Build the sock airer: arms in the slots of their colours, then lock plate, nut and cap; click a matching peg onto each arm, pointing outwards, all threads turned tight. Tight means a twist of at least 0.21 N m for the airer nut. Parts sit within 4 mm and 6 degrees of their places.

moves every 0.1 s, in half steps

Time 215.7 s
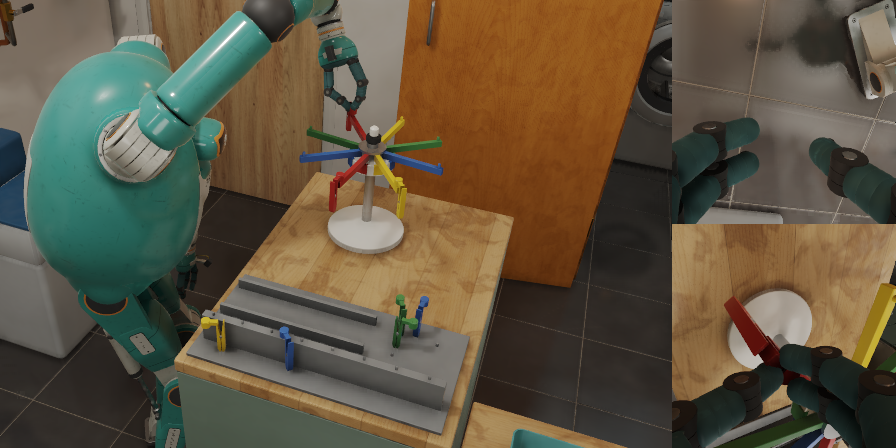C536 R509671605532586461587457476000t500491643i512505645m488509645e467606557 L394862663494599492481491402030t500524646i512477647m488477647e389731685

R500506500
hold
hold
R500512498498500498500
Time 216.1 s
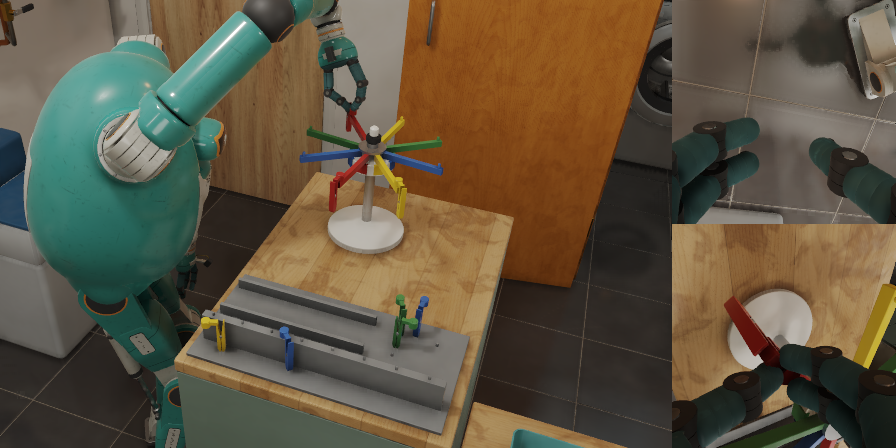C536 R509671605533586461587456476000t500491643i512505645m488509645e467606557 L394862663494599492481491402030t500524646i512477647m488477647e389731685

R500518498495502497500
R500520498496502499500
R502522498
R502526498t500523487
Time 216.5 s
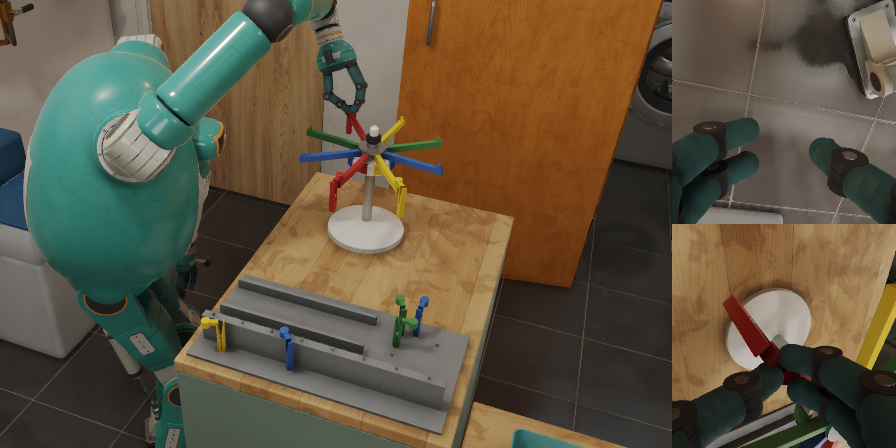C536 R509673605534585459586454476000t500491643i512505645m488509645e467607559 L393862663494599492481491402030t500524646i512477647m488477647e389731685

R502524498
Rt500526484i500477487m500479489
R502524498
hold
hold
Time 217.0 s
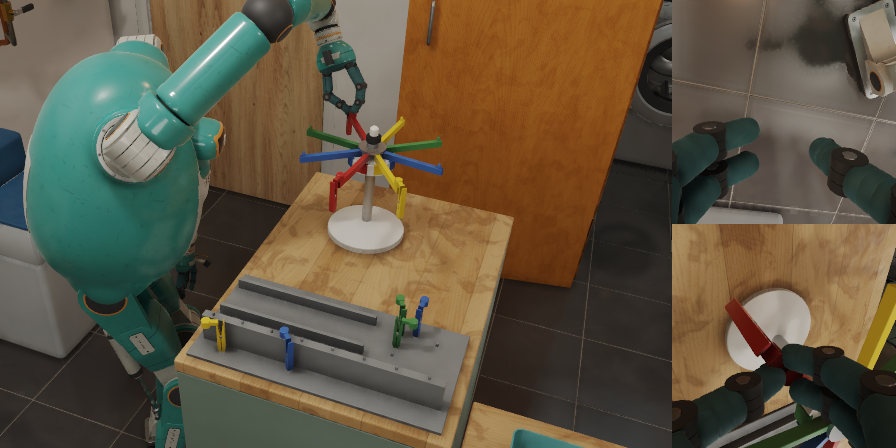C536 R509673605534584459585454476000t500492642i512506646m488510645e467607559 L393862663494599492481491402030t500524646i512477647m488477647e389731685

R503514495
R503506495
R501500496
R501494496
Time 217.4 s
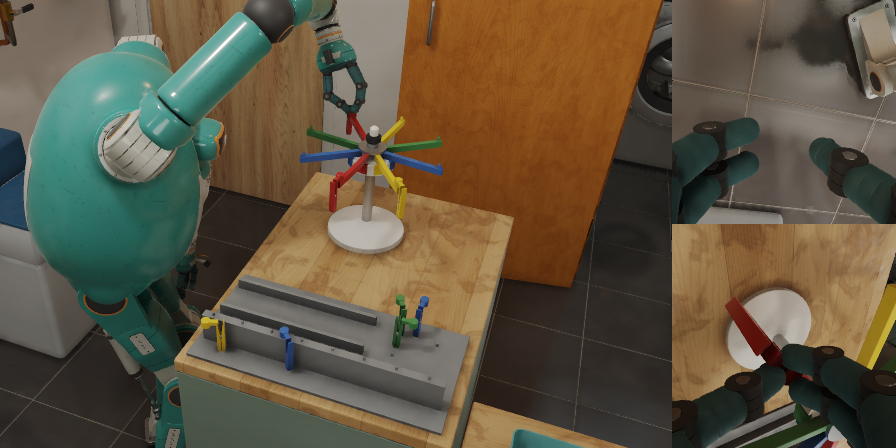C536 R509673605534585459586455477000t500492642i512506646m488510645e467607559 L393862663494599492481491402030t500524646i512477647m488477647e388731685

hold
R502496498
hold
hold
R500504500
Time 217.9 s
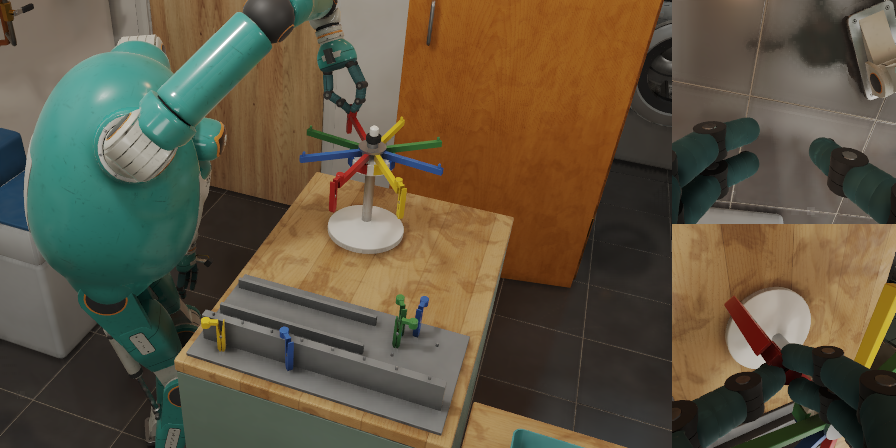C536 R509672605533585459586455476000t500492642i512506646m488510645e467607558 L394862663494599492481491402030t500524646i512477647m488477647e389731686

R500510500
R498510498
R496506499
R495506497
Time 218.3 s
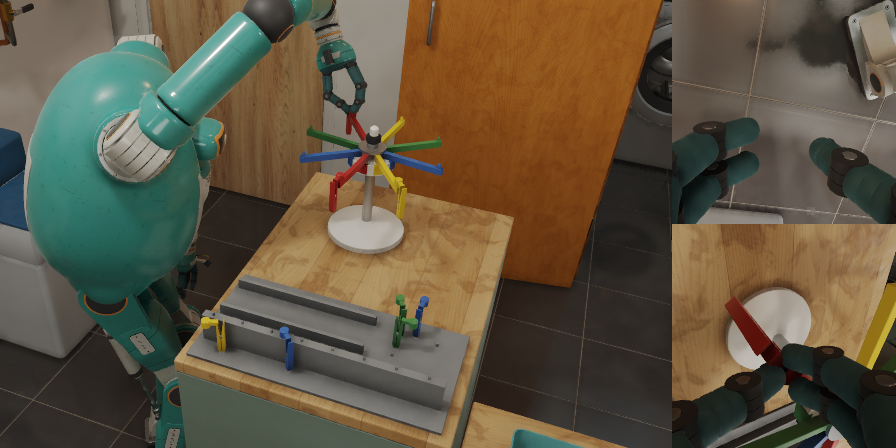C536 R509673605534585459586454476000t500492642i512506646m488510645e467607559 L394862663494599492481491402030t500524646i512477647m488477647e389731685

R493506497
hold
hold
R500502498
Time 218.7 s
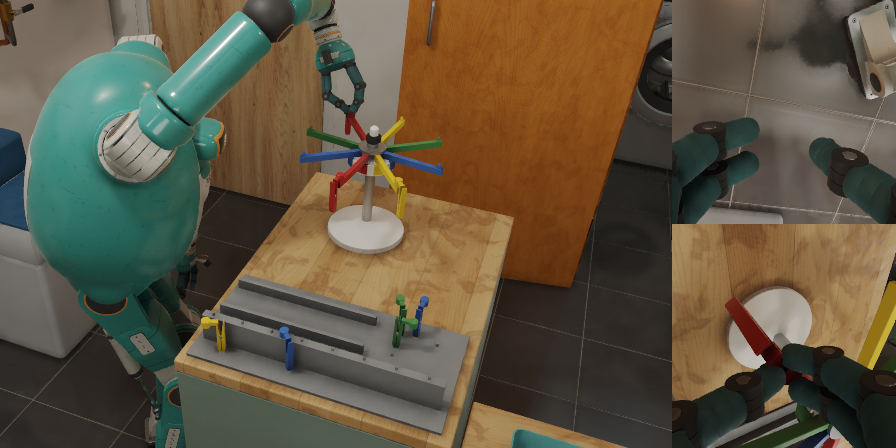C536 R508673605534585459586454476000t500492642i512506646m488510645e467606558 L394862663494599492481491402030t500524646i512477647m488477647e389731685

R500496498
hold
hold
R500498500
hold
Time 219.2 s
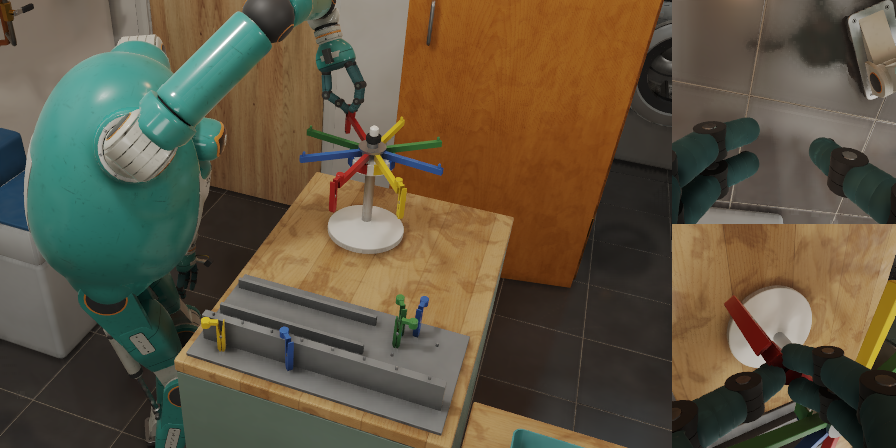C536 R508672604533585459586455476000t500492642i512506646m488510646e467606558 L394862663494599492481491402030t500524646i512477647m488477647e389731686

R500500500500498500500
R498502498498486498500
R495502497498476498500
R498502498498482500500
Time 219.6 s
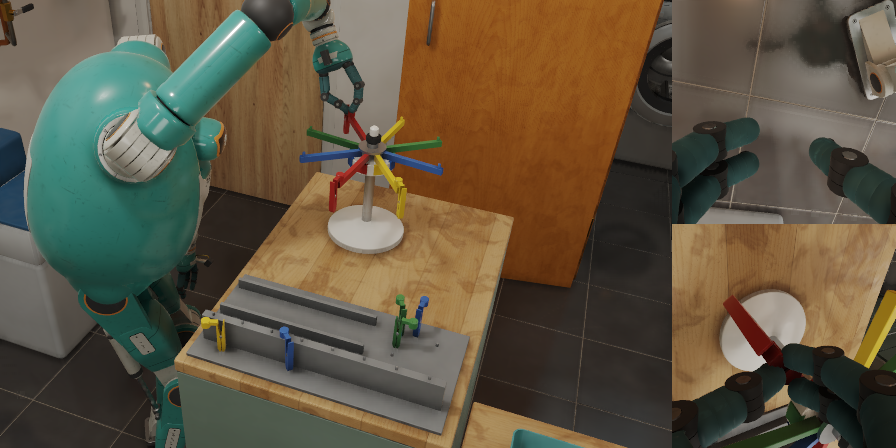C536 R508672604538584462588454486000t500492642i512506646m488509646e467605556 L394862663494599492481491402030t500524646i512477647m488477647e389731686

hold
hold
R500500500
hold
R500502500497496496500
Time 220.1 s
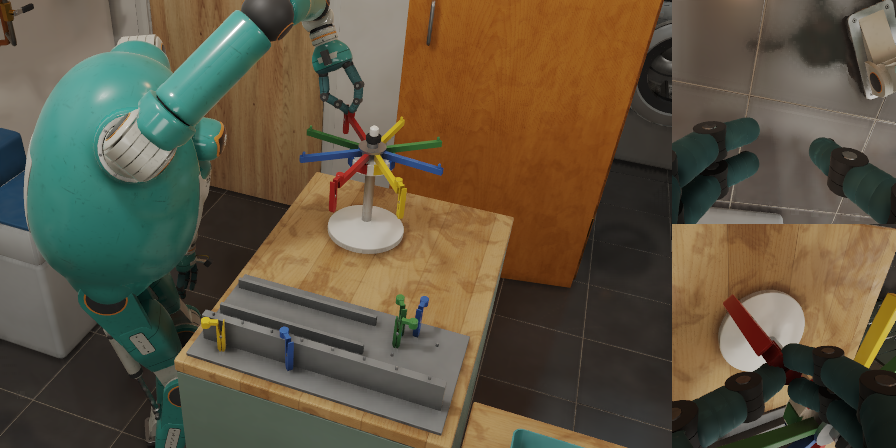C536 R508672604538584462588454487000t500492642i512506646m488509646e467605556 L394862663494599492481491402030t500524646i512477647m488477647e389731685

R502502502495492495500t500519490i500481491m500484492
Rt500507497i500493497m500494497
Rt500499500i500501500m500501500
Rt500498500i500502500m500502500
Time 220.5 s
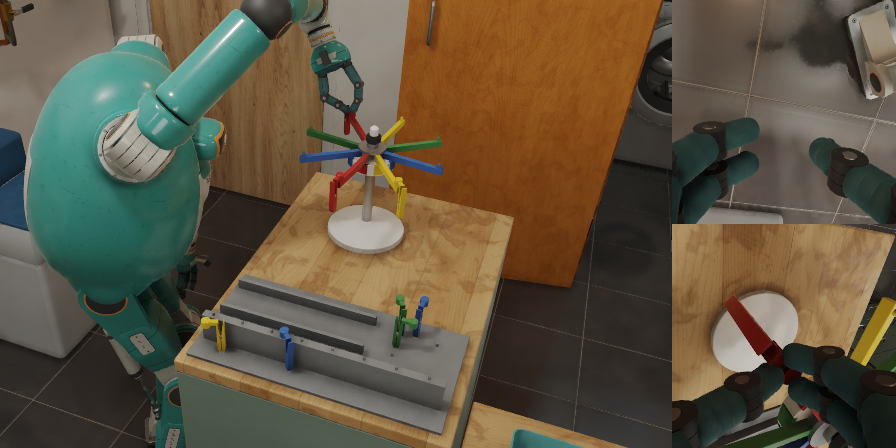C536 R508672604542582461587452492001t500491643i512507647m488510646e466604556 L394862663494599492481491402030t500524646i512477647m488477647e389731685

Rt500497500i500503500m500504500
Rt500496500i500504500m500505500
Rt500491501i500511499m500508500
Rt500490502i500512500m500506501
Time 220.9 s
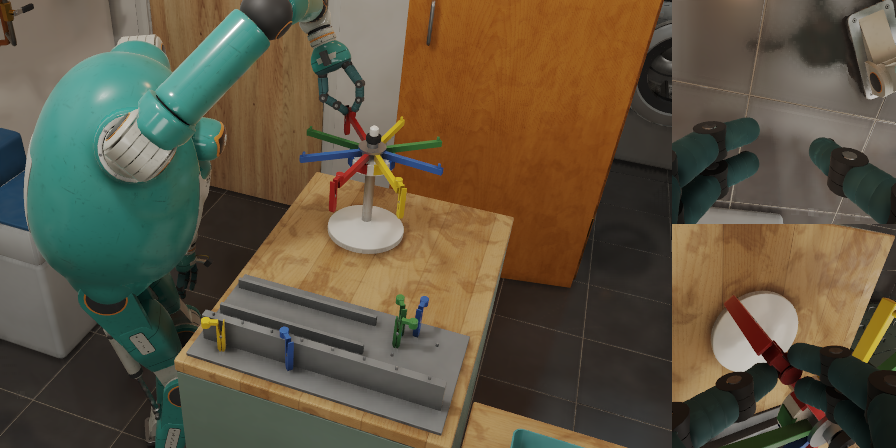C536 R508672604542582461587452492010t500486643i512512646m488515646e466604556 L394862663494599492481491402030t500524646i512477647m488477647e389731685

Rt500494502i500509500
Ri500503501
hold
R500494500i500499500e492494503
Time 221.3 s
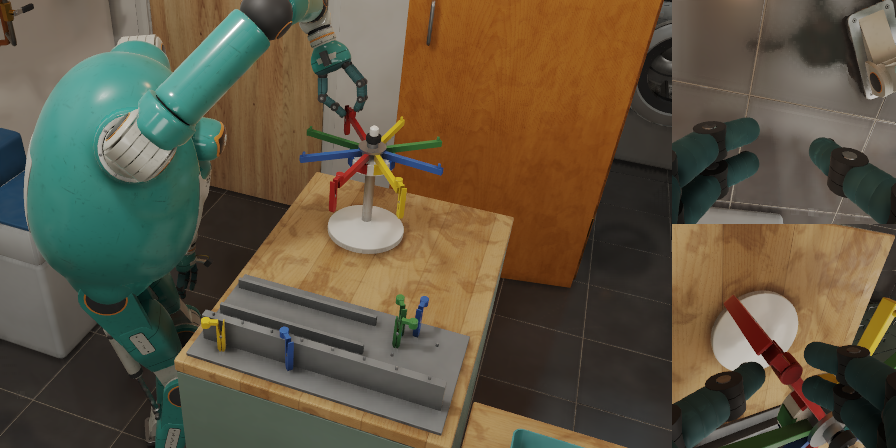C536 R508672604541582461587452491022t500480645i512520647m488518647e466604556 L394862663494599492481491402030t500524646i512477647m488477647e389731685

R502484500
R502470500
R501456496504504497500
R494440479521522480500t500504499i500497499m500497499
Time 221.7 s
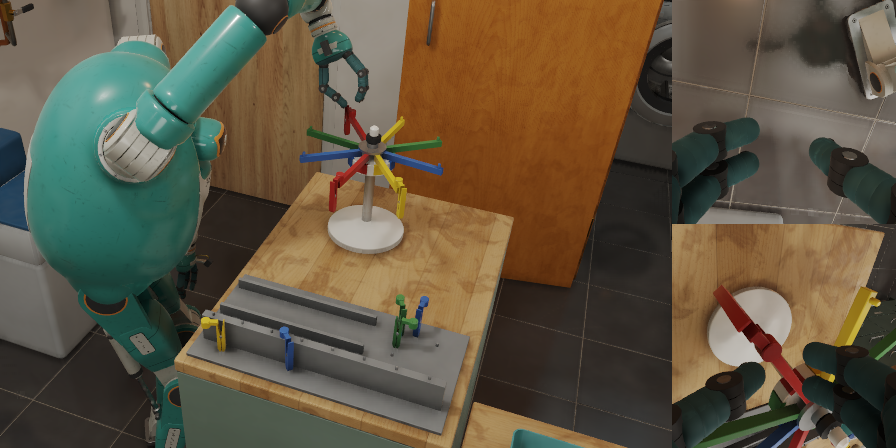C536 R509665604542583463586450487021t500480645i512519646m488518647e464602555 L394862663494599492481491402030t500524646i512477647m488477647e389731685

R488430455540546465500t500499500i500499500m500499500
R482438432549568467500t500504499i500496499m500496499
R482460418551580479500t500499501i500500501m500501501e489466404
R485478411551586489500e508488393
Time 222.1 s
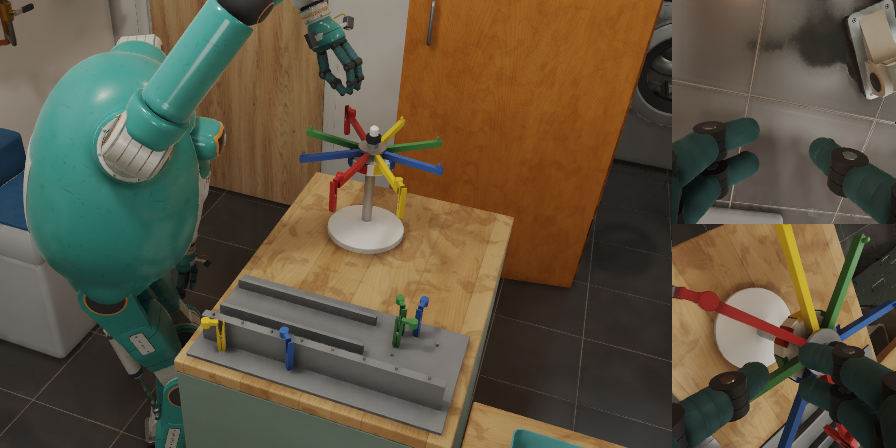C536 R505653589543586471554450432018t500482645i512517646m488517646e460591537 L394862663494599492481491402030t500524646i512477647m488477647e389731685

R484488409552588493500e508498385
R482496406552590497500m500501500e512514374
R480496406554590497500e501520366
R481504404552590497500e490530360
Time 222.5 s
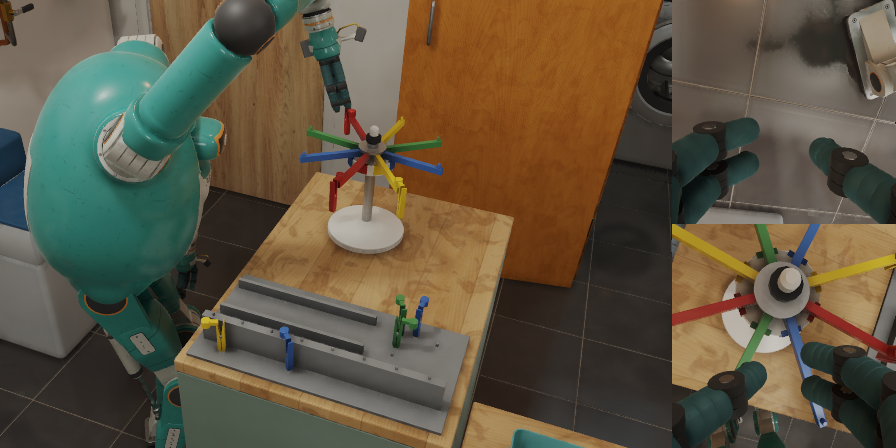C536 R502653569530594484495485401020t500481646i512518647m488518647e462593510 L394862663494599492481491402030t500524646i512477647m488477647e389731685

R479508402553590499500e484544361
R479512402551590499500e472554361
R479512402548590498500e459560367
R479518400546592496500e450570377
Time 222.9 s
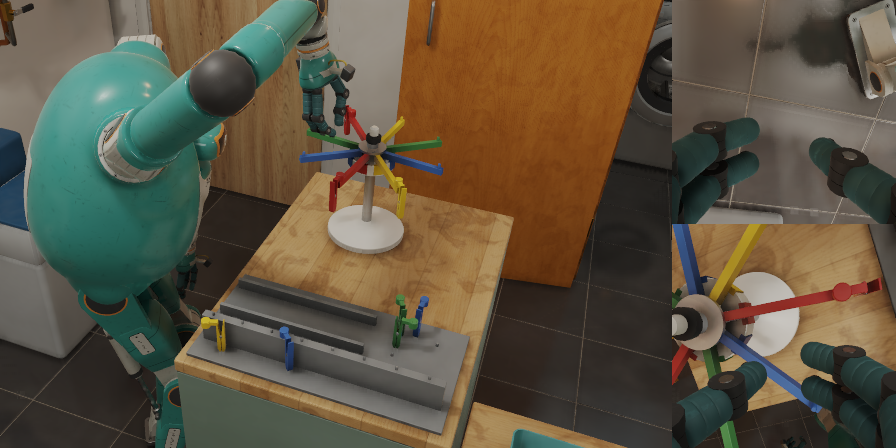C536 R497655549527596502436520426020t500481646i512518647m488518647e456604480 L394862663494599492481491402030t500524646i512477647m488477647e389731685

R479518400544594494500e438574387
R479524402542594497500e433584398
R477524403540596497500
R477526403538596497500
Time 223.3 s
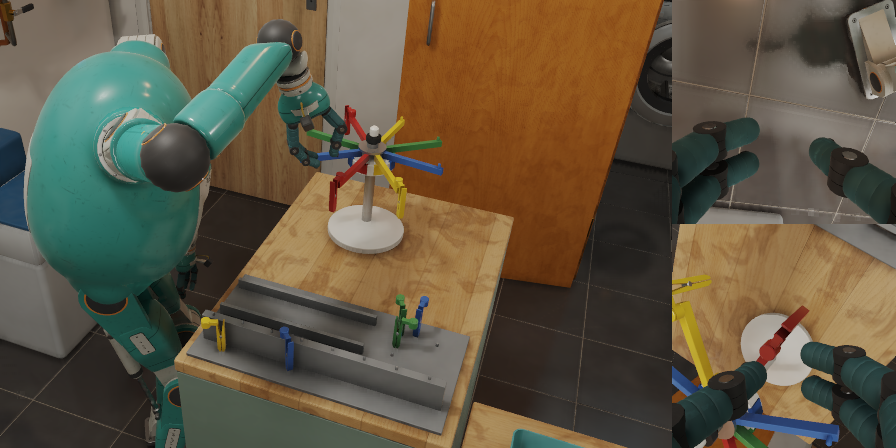C536 R493660528535593511407536493020t500481646i512518647m488518647e442621458 L394862663494599492481491402030t500524646i512477647m488477647e389731685

R477528404534598498500
R478530406532598498500
R478532406531598501500
R478536406531598503500e435576475
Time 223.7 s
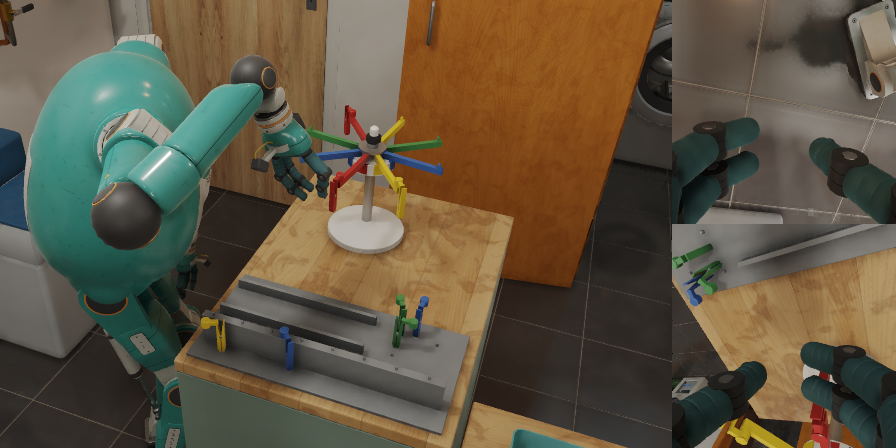C536 R489666507542590506429529564020t500481646i512518647m488518647e426639447 L394862663494599492481491402030t500524646i512477647m488477647e389731685

R478538406529600505500e440570482
R478542408528600507500e445558489
R480544410528598509500e449544497
R482548410529598513500e447530499
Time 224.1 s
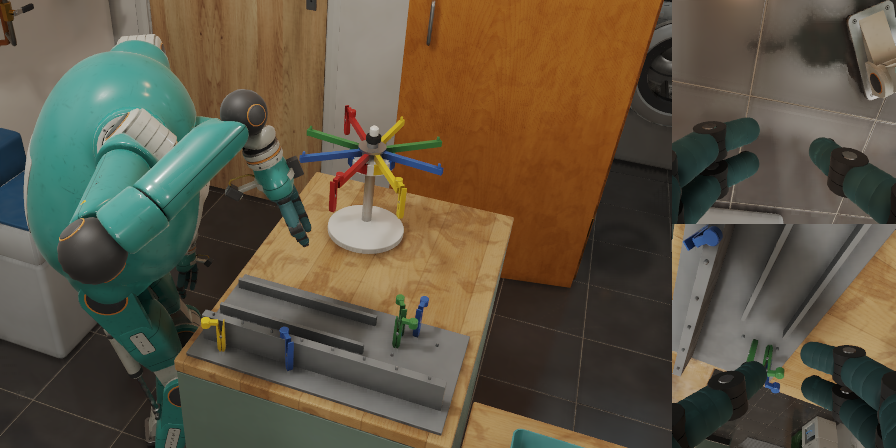C536 R485676487538593496491508599020t500481646i512518647m488518647e413652444 L394862663494599492481491402030t500524646i512477647m488477647e389731685

R482554410530596519500e448510503
R483560414533594525500e452488504
R484566420534588531500e466480504
R489568435531570535500
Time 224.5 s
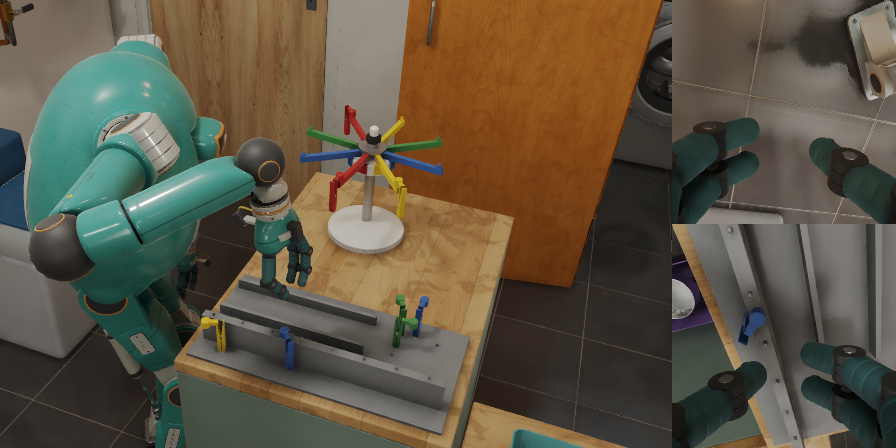C536 R481689469516599501555491583020t500481646i512518647m488518647e403652444 L394862663494599492481491402030t500524646i512477647m488477647e389731685

R494568452529550536500
R499552474521528527500
R500534490513512516500
R500516498505502507500
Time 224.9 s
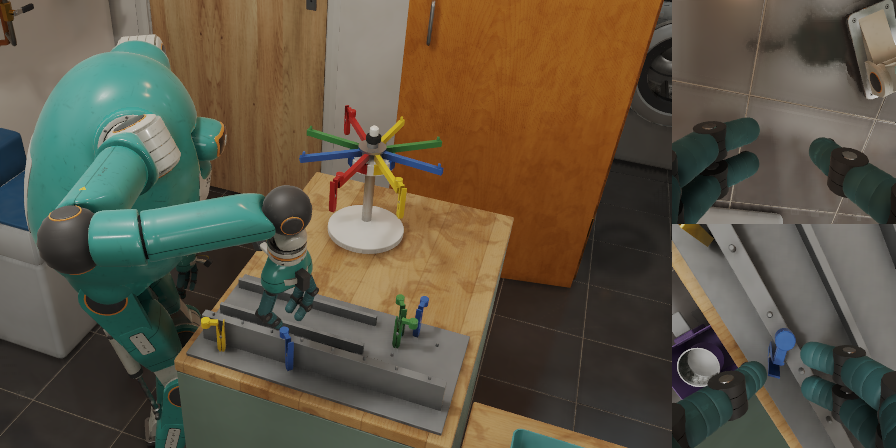C536 R480699464499599513571492570020t500481646i512518647m488518647e407648444 L394862663494599492481491402030t500524646i512477647m488477647e389731685

hold
hold
hold
hold
R501516504500498500500
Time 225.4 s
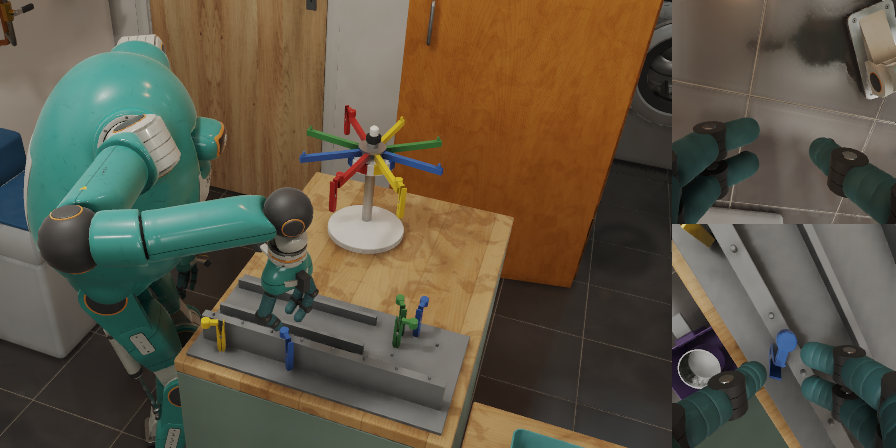C536 R480700464499599513571492570020t500481646i512518647m488518647e407648444 L394862663494599492481491402030t500524646i512477647m488477647e389731685

R501532508e502506500
R501540508500498500500
R501538506500498500500t500505500i500495500m500495500
R499528504i500494500
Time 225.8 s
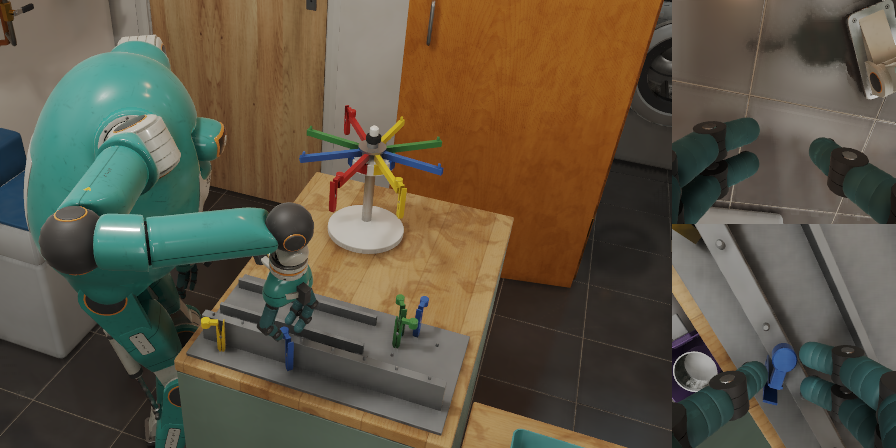C536 R480708466498599513570492571016t500483646i512516647m488516647e408648444 L394862663494599492481491402030t500524646i512477647m488477647e389731686

R498518502t500506500i500494500m500495500
Rt500506500i500494500m500494500
Rt500501500i500499500m500495500
R500502500i500499499m500494500
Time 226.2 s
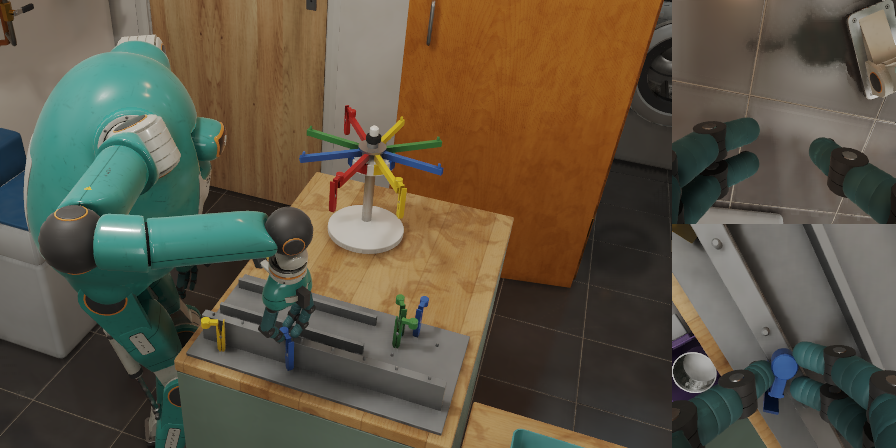C536 R480709466498599513569492572009t500486646i512514648m488510647e407648444 L394862663494599492481491402030t500524646i512477647m488477647e389731686

Rm500494500
Rt500500499m500494500
Rt500514494i500488496m500492496
Rt500526487i500479491m500485492
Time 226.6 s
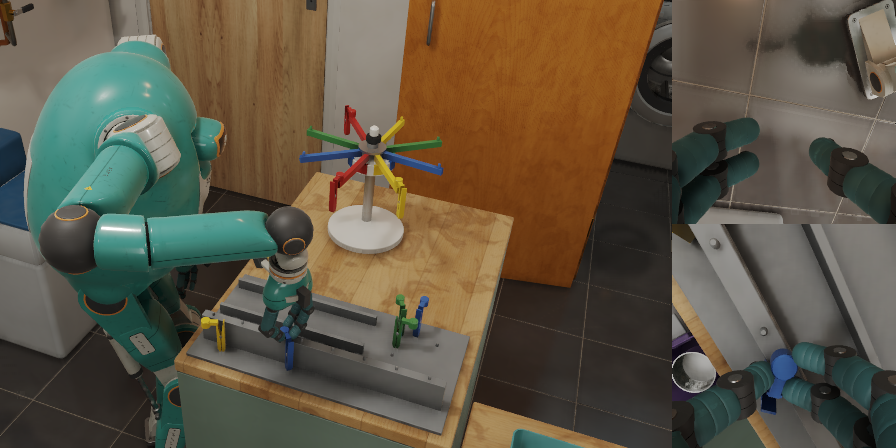C536 R480709466498599513569492572005t500487645i512513647m488505646e408648444 L394862663494599492481491402030t500524646i512477647m488477647e389731686

Rt500533480i500472486m500480487
hold
Ri500472485
R500498500t500529482
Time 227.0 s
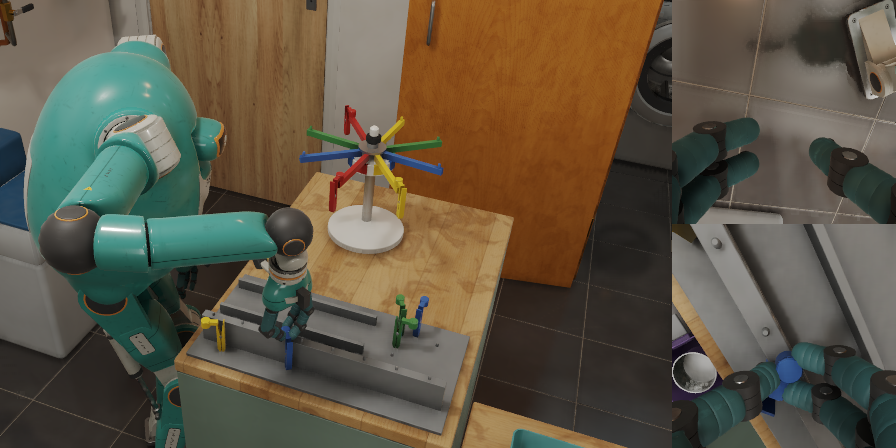C536 R480709466498599513569492572002t500490644i512513647m488505645e407648444 L394862663494599492481491402030t500524646i512477647m488477647e389731686

R500492498i500471485m500480489
R500486498
R500484498
R500482498
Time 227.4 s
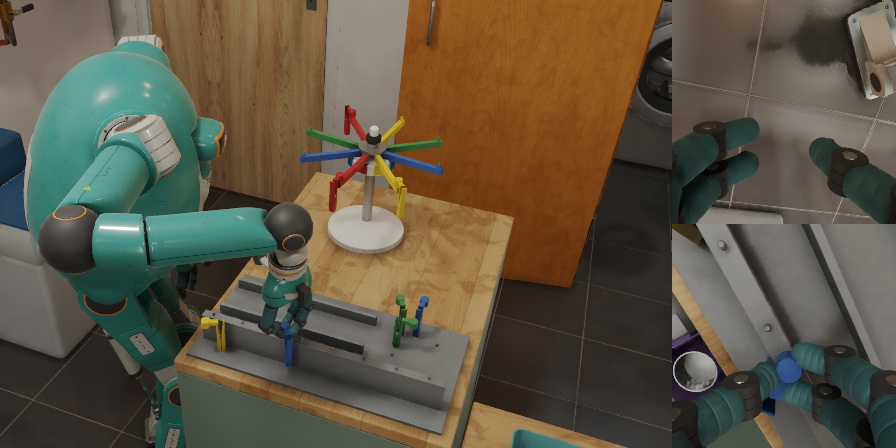C536 R480707465498599513569492571001t500490644i512513647m488505645e407648444 L394862663494599492481491402030t500524646i512477647m488477647e389731686

R500474498
R498460498e502504500
R500428498e504502499
R500400498e508482501
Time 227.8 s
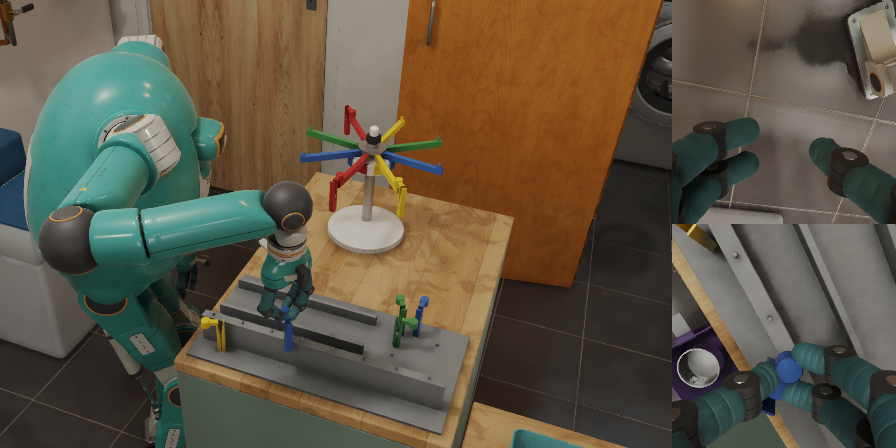C536 R480694465498599513570492571001t500490644i512513647m488505645e407648444 L394862663494599492481491402030t500524646i512477647m488477647e389731686

R500384500e513456504
R501384504500494500500e516446507
R503420526493464493500e516462507
R503460550485430486500
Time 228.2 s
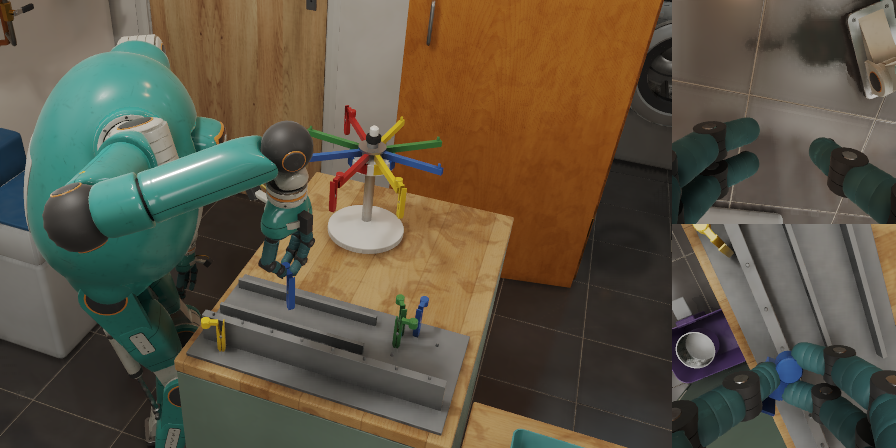C536 R480675468500600509556492583001t500490644i512513647m488505645e410639446 L393862663494599492481491402030t500524646i512477647m488477647e389731685

R503482562483410487500
R503490566484404493500t500528483i500471484
R506492568486400498500
R506492568486400500500
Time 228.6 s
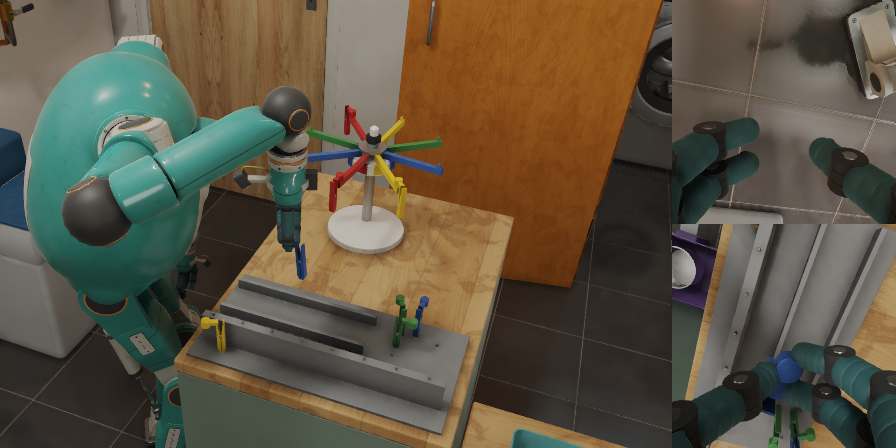C536 R481672482502600498487502599002t500490644i512513647m488505645e417637446 L394862663494599492481491402030t500524646i512477647m488477647e389731686

R506490568488400500500
R504490568488400500500
R504490568486400502500
R504490568486402502500
